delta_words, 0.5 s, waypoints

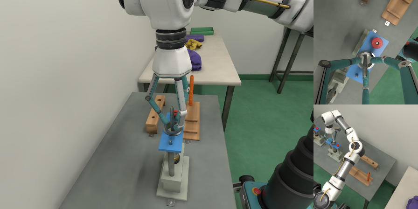R 23 297 342, 0 100 0, 98 0 -21, 27, tips 0 -20 200, 17 10 199, -17 10 200. Base. Camera 560, -4 57 82, 100 7 0

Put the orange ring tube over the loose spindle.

R right 1 up 74 away 5 open 9t500495499i504502500m496502499
